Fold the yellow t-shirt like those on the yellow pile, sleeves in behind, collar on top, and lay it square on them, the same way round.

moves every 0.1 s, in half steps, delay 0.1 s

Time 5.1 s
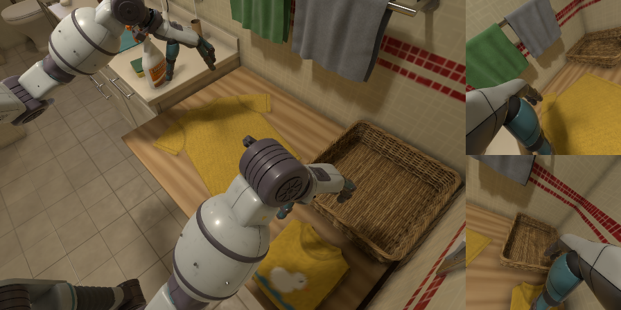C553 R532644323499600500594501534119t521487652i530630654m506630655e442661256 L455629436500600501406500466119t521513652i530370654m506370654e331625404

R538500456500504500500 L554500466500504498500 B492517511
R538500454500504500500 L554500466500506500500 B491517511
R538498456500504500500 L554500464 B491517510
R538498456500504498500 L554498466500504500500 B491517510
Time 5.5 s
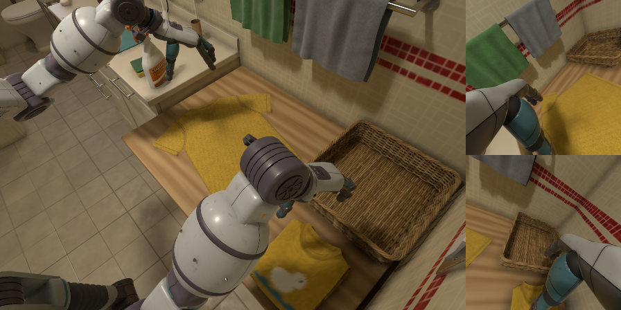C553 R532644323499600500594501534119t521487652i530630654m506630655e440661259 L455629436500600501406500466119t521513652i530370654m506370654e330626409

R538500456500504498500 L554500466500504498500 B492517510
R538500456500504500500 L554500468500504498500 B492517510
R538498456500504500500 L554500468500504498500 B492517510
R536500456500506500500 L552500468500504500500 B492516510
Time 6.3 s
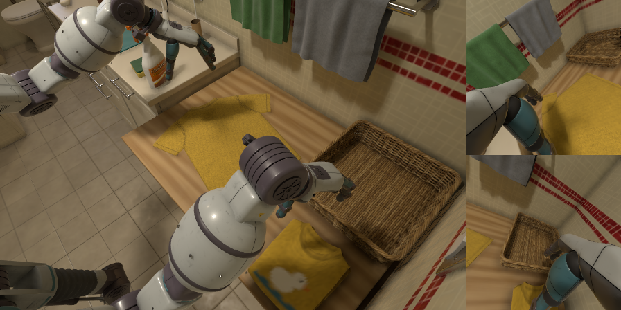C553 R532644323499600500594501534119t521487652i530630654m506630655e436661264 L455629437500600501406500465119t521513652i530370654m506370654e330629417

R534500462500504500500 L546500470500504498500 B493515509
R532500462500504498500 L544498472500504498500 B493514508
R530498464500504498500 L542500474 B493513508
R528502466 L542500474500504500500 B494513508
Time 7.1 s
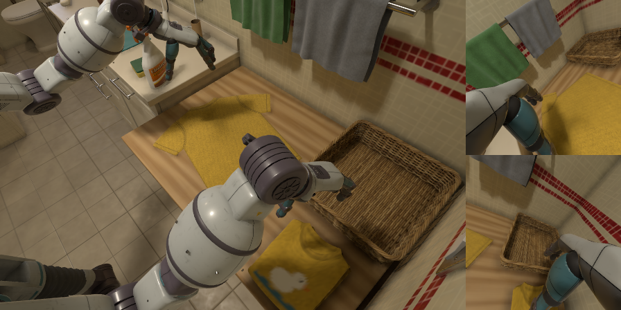C553 R532644324499600500594501534119t521487652i530630654m506630655e433660267 L455630437500600501406500466119t521513652i530370654m506370654e331631420

R520500474500502500500 L530498480500502500500 B496509506
R520500476 L528500482 B496509506
R518500480500502500500 L526500486500502500500 B496508505
R516500484500502500500 L522502488 B496507504
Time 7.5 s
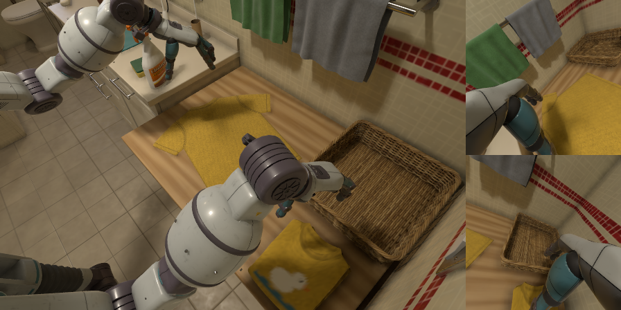C553 R532644324499600500594501534119t521487652i530630654m506630655e432659268 L455629437500600501406500465119t521513652i530370654m506370654e331632421

R512500484 L518500488500502498500 B497506503
R512500486500502500500 L516498488 B498505503
R510500488 L514500492500502500500 B498504503
R508500492 L512500494 B498503502
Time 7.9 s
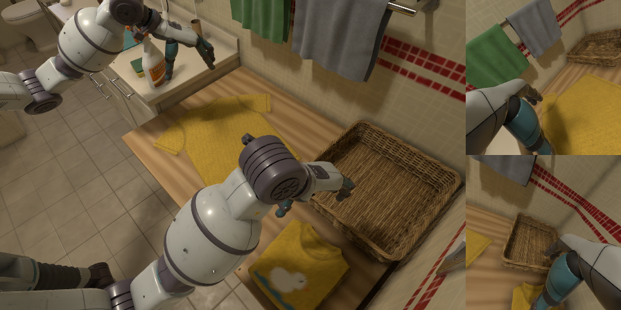C553 R531644324499600500594501534119t521487652i530630654m506630655e431659269 L455629437501600501406501466119t521513652i530370654m506370654e331632422

R506500494 L508502494 B499503501
L504500496
hold
hold
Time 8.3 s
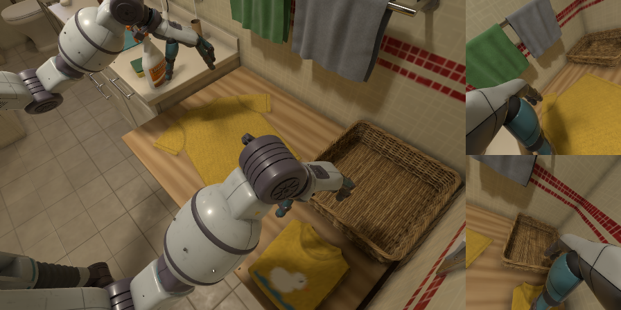C553 R531644324499600500594501534119t521487652i530630654m506630655e431659269 L455629437500600501406501466119t521513652i530370654m506370654e331632422

hold
hold
hold
R500500502 L500502502
R498500514500498500500t500501500i500499500m500499500e510498486 L508508504t500499500i500501500m500501500
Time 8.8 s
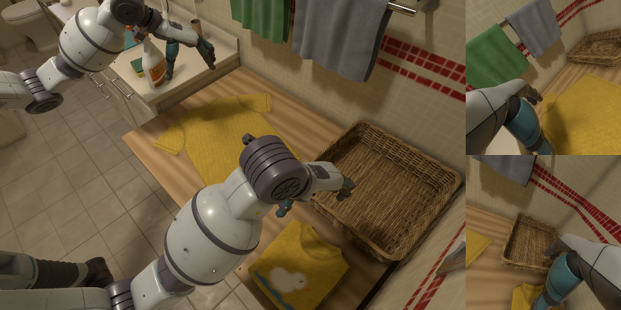C553 R531644324499600500594501534119t521487652i530630654m506630655e431659269 L455629437500600501406500466119t521513652i530370654m506370654e331632422

R494500528t500508502i500495501m500497500e522496472 L516516508500498500500t500493502i500505501m500503500
R494500538500496500500t500503501i500498501e530492466 L524522510500496500500t500497501i500502501
R492502544500496500500t500504501i500496501m500495500e530490470 L528524512500496500500t500496501i500504501m500505500
R492502550502494500500t500503500i500495500m500495500e532488474 L530526514500496500500t500497500i500504500m500505500
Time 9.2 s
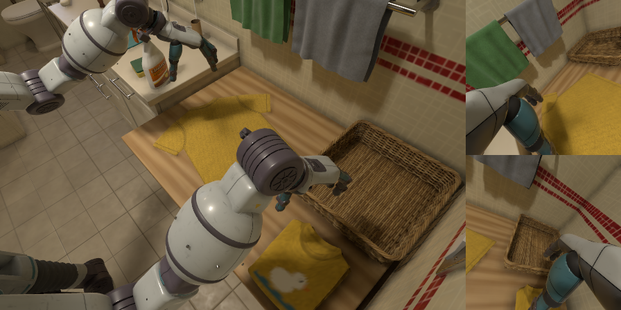C553 R530644329499600499593501536116t521491653i530627654m506628654e436658264 L458633439500600500407500464116t522509653i530373654m506373654e334633421

R492504552502494500500t500505500m500495500e532486478 L532530516500494500500t500495500i500505500m500505500
R492508556502494500500t500504500i500496500m500495500e534484482 L536536518500494500500t500496500i500504500m500505500
R492506558500494500500t500504500i500496500m500494500e534482488 L540534518500494498500t500496500i500504500m500505500
R495510562502494500500t500504500i500495500m500495500e524486506 L542536520502494498500t500496500i500505500m500505500
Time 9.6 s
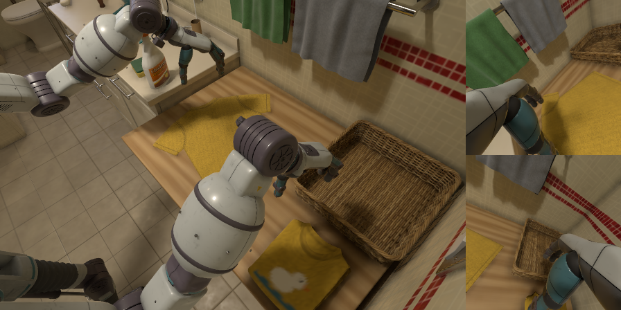C553 R529645340500600499592500539104t522496653i530620655m506621654e443654260 L465639442500600500408500461105t522504653i530379655m506379654e340634419

R497510562502494500500t500506500i500494500m500494500e522486510 L544538522502494500500t500494500i500505500m500506500
R497510566502494500500t500507500i500496500m500495500e516486518 L546540524500494500500i500504500m500505500
R497510564502492500500t500505500i500495500m500494500e522482514 L550540524500494498500t500495500i500505500m500506500
R497516566502492500500t500506500i500493500m500492500e516486520 L550544524502494498500t500494500i500508500m500508500
